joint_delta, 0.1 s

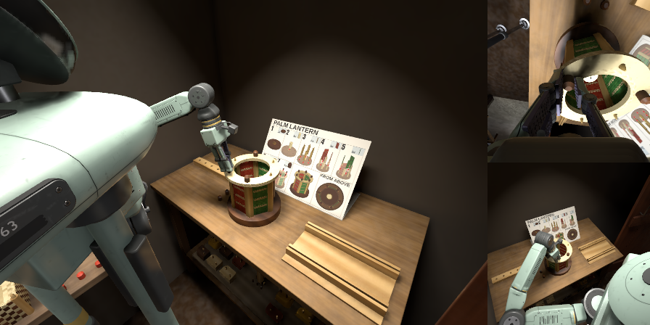R joints -45 97 62 122 62 95 20, 555 -164 225, -7 -25 -97, 97 -26 0, 17. Torso joints 611. Base. Camera -72 -377 631, 83 21 -52, 20 -98 -7

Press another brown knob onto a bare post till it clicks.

R498491513510513492500483 B500500500
